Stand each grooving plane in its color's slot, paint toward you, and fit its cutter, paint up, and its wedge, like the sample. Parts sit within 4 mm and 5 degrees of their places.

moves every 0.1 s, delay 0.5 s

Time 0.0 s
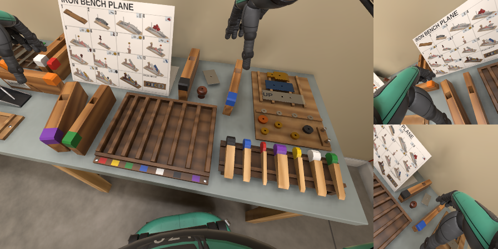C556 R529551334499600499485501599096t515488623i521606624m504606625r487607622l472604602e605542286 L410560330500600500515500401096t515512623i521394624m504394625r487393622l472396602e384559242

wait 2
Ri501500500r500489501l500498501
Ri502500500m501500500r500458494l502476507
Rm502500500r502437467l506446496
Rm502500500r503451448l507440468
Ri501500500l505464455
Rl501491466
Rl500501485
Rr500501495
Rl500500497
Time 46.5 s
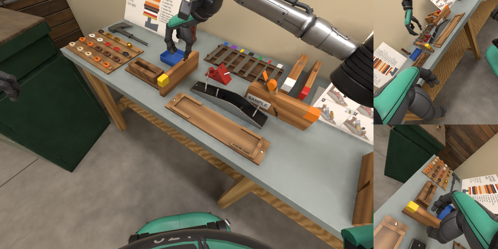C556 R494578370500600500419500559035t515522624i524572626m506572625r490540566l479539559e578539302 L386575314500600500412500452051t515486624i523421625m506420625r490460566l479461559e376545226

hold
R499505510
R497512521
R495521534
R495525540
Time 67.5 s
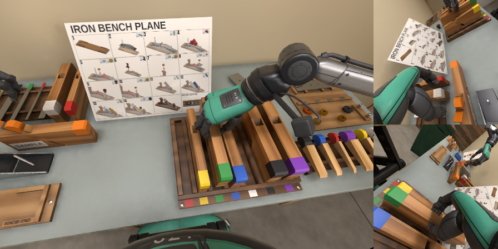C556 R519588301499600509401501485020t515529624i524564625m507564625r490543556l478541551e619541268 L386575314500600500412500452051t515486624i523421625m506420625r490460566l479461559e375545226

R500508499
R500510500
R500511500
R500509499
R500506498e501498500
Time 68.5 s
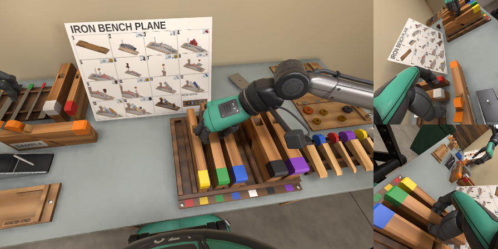C556 R519595301498599511401500485020t515529624i524564625m507564625r490543556l478541551e619542267 L386575314500600500412500452051t515486624i523421625m506420625r490460566l479461559e375545226

R499506505495500499500
R500504503t503526490i498488496m499489495
hold
hold
Rt503527490
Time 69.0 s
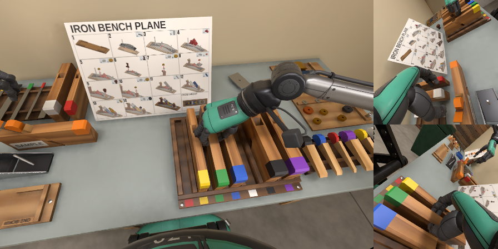C556 R519597301499600507401500485020t515529624i524564625m507564625r490543556l478541551e619542267 L386575314500600500412500452051t515486624i523421625m506420625r490460566l479461559e375545226

Rt503528489m499488495
R500503502t502522493i499492497m499491497
R500501502t501517495i499494498m499494498
Rt501513497i500496499m499495499
R500501502t500510497i500497499m499496499
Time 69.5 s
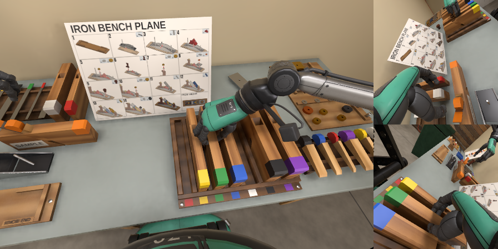C556 R519598302498600503401499485020t516529624i523564625m507564624r490543556l478541551e618544269 L386575314500600500412500452051t515486624i523421625m506420625r490460566l479461559e375545226

Rt500509498i500498500m499497499
Rt500508498m499498499
Rt500507498
Rt500506498i500498499m500499499r500500501l500500501
Rt500506499m500499500
R500502501t500505499i500499500 L500500501t500499500i500501500m500501500
Rt500502500i500500501m499500500 L503503509501502500500t500495500i500502500m500502500
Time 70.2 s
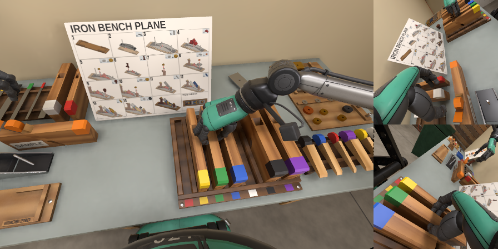C556 R519597302498600503401499485022t515528624i524565625m506564625r490543556l478541551e618544269 L386575314500600500412500452051t515486624i523421625m506420625r490460566l479461559e375545226

R500500500t500499500i500501500m500501500r500500499l500500499 L508506518502504501500t500498500
R500493500t500499500i500502500m500502500 L514510530504507502500t500496500i500502500m500502500
R500485501t500501500i500500499m500501500 L517512539505510502500t500489498i500506499m500505499r500500498l500500498
R501479501t501500500i500501500 L520513544506511502500t499498500i500503500m500503500r500499500l501500500
R503478502t500498500i500503500m500503500r500498502l501498502 L520513545507511503500t500495500i500503500m500503500r500500499
R513480507499502500500t500494500i500508500m500507500r500498506l501498503 L520513545507511503500t500502501i500500501m500500501r500500501l500500501
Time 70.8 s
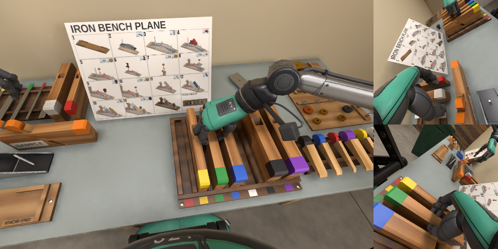C556 R519597302499600504401499485023t515526625i524565626m506564625r490543557l478541552e618544270 L387575316500600501411501453047t516484624i523422625m506422625r490460566l479461559e376546227

R524482515499504500500l501499505 L520513545507511503500t500498500i500501500m500501500
R536486523499506500500i500504500 L520514543507510503500t501490498i500506499m500506499r500500498l500500499
R542489527499506500500r500500502l500500502 L518516540507509502500t500499500i500503500m500504500r500500501l500500501
R545491529499507500500r500500502l500500502 L512518528505507502500t500496500i500503500m500502500r500499500l501500500
R546492529499507500500r500500502 L506517515t499505502i500499501r500500501l500500501
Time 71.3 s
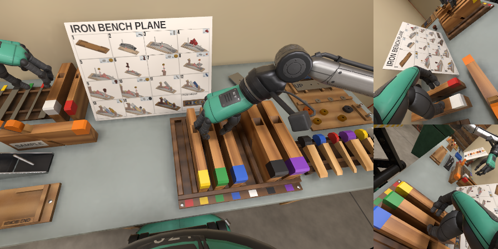C556 R520589302499600504401500485028t515525625i524568625m506568625r490541558l478540552e618542269 L396582336498599510405501469036t515477624i523427625m506426625r490460565l479461559e384554247

R546492529500507500500r500500502l500500502 L501511505t499504501i500499500
R545491528500506499500r500500502 L499504501501500500500
R545491529499506499500
R545491529499507500500l501500501
R546492529499507500500
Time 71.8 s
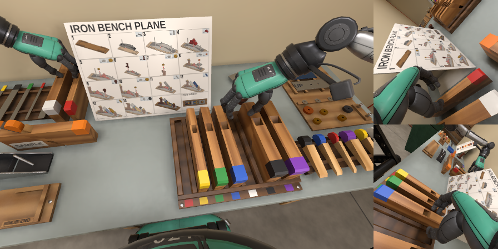C556 R539583315499600502400499496038t515520625i524574625m506573625r490541563l478539557e623535261 L403590355497598520401500484028t516473624i523431625m506430625r490460566l479461559e397553265

R546491529500507499500 L500500500
R544492529500507499500
R542492527499507499500
R534493522499505500500e496500511
R525495516500503500500
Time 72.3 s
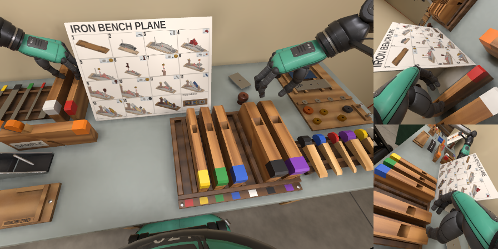C556 R562579330499600501400499508038t515520625i524574625m506573625r490541566l479539559e625532257 L403592356497598520401500485033t515477625i523429625m506430625r490460566l478461560e398553266

R513497509
R504499503500501499500
R500499500
hold
hold
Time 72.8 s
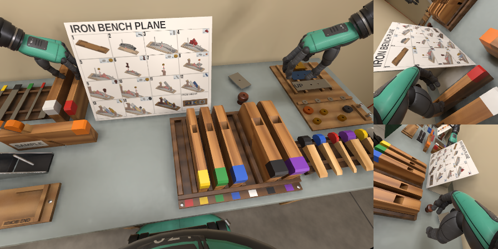C556 R582575343499600500402499518038t515520625i524574625m506573625r490541566l479539559e623533261 L403592356497598520401500485033t515477625i523429625m506430625r490460566l478461560e398553266

hold
hold
R500500500
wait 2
L499509501
L499518502
L499523501500499500500
R500500500 L500520501
L500513500
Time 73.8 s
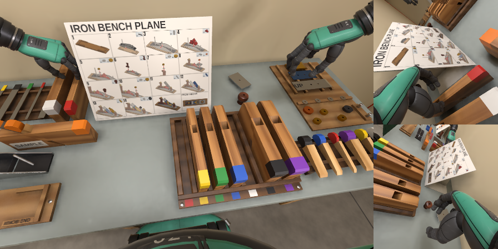C556 R584575345500600500402500519038t515520625i524574625m506573625r490541566l479539559e623533262 L403592356497598520401500485033t515477625i523429625m506430625r490460566l478461560e398553266

hold
hold
Lt500496500i500502500m500502501
Lt500490500i500508500m500507501
Lt500494500i500511500m500510500
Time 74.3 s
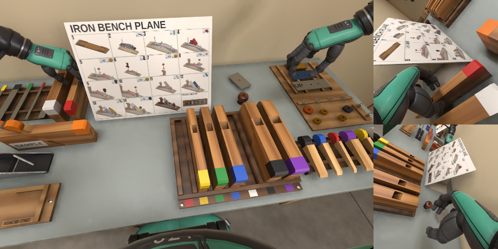C556 R584575345500600500402500519038t515520625i524574625m506573625r490541566l479539559e623533262 L403600356497598520401500484033t515477625i523429625m506430625r490460566l478461560e400556267

Lt500495500i500505500m500506500
hold
Lt501488497i499503499m500503498r500500499l500500499
Lt502479493i499509497m500509496r500500497l501500497
Lt503473489i498513495m499513494
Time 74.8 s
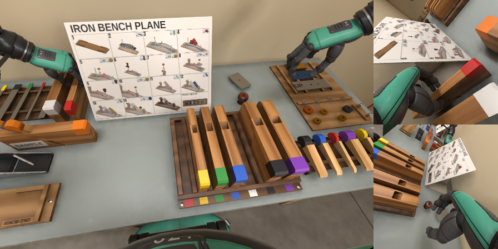C556 R584575345500600500402500519038t515520625i524574625m506573625r490541566l479539559e623533262 L403601356496598521401500484022t515471625i524435625m506434626r490460566l478461560e400556267

Lt503475490r500500497l501499497
Lt503475490i498514496m499514494r500500497l501500497
Lr500500497l500500498
Li498514495r500500497l500500498
hold
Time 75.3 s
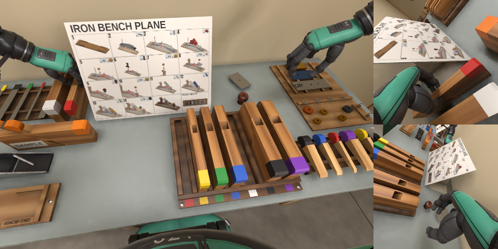C556 R584575345500600500402500519038t515520625i524574625m506573625r490541566l479539559e623533262 L403601356496598521401500484015t515467624i524438625m506437625r490460564l479461558e400556267

Li498513495m500513494r500499497l500499498
L499493500t503476491i499512496m500512495l500499498
L499481500
L500465500r499499499l500499499
L501450499t502477491l500499499e493481502
L501443496t502478492i498511496r499499499
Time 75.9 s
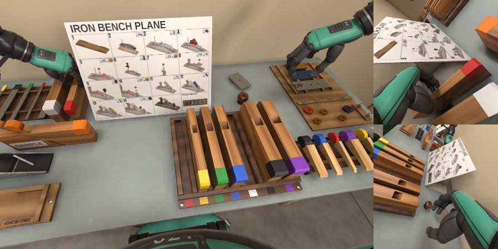C556 R584575345500600500402500519038t515520625i524574625m506573625r490541566l479539559e623533262 L403601356497598520401500484015t515467624i523438625m505438625r490460559l479461554e400556267

L502442490m499511495r500498499
L503458477t502479492
L505477460501500500500
L506493446
L507498440t502477491i498512496m500512495e468511441
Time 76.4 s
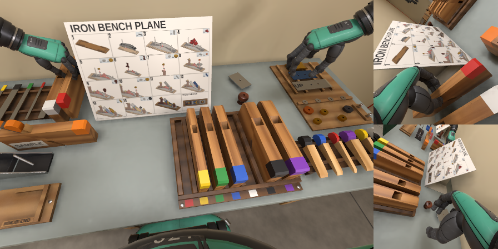C556 R584575345500600500402500519038t515520625i524574625m506573625r490541566l479539559e623533262 L403590356496598520401500484015t515468624i524438625m506438626r490459557l478459552e398552267

L508499440500500499500t503476491
L509500440501500499500
L508500448
L506500461
L503500472
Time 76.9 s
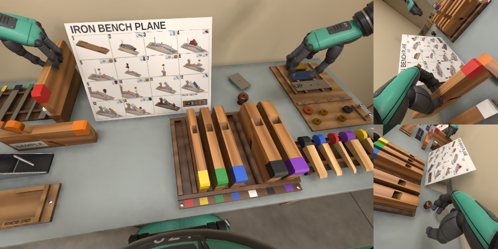C556 R584575345500600500402500519038t515520625i524574625m506573625r490541566l479539559e623533262 L405572342495597522401499483015t515468624i524438625m506438625r490457556l478459551e388553254

L502500477e490468469
L501499476e490441467
Re500500500 L506498476501501500500t502477492e496411469
L509498476e505411474
R501500499 L511499476
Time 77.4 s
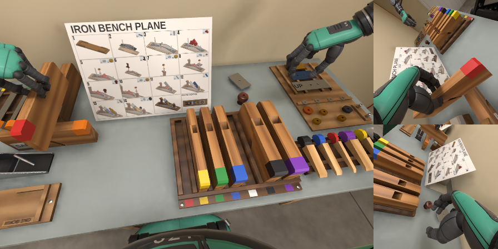C556 R584575345499600500402500519038t515520625i524574625m506573625r490541566l479539559e623533263 L409572316495597524401499484015t515468624i524438625m506438626r490457556l478459551e376549226

L510499476
L515499476t502479492i498511496m499511495
L529499476501500500500
L545498480e508481493
L555498489501500500500t502478492m500511495
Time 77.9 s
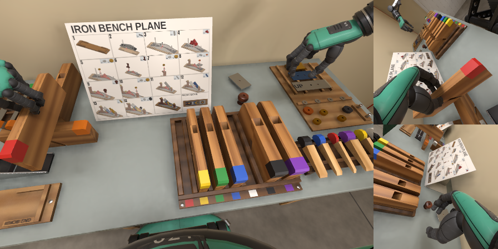C556 R584575345500600500402500519038t515520625i524574625m506573625r490541566l479539559e623533263 L412572304495597524401499485015t515468624i524438625m506438626r490457556l478459551e374517211

L558499499501500500500t502476491i498512496m500512495
L558499505e497498533
L557498507501499499500e505482541
L558498506502499499500e517465547
L559497506e529455550
